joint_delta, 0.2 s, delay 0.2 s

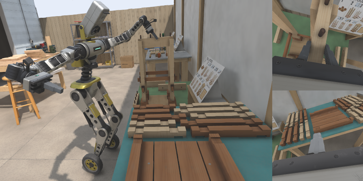R joints -14 79 46 42 -60 72 -68, 386 -740 634, 92 12 -37, 13 -99 2, 0. L joints 111 73 -78 96 -102 94 -145, 489 439 724, 55 15 -82, 26 -97 0, 38. Torso joints 398. Base. Camera 931 -1254 855, -36 87 -35, 93 35 -8

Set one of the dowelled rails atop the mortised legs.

R500500500499501501499500 L496510481517498484509490
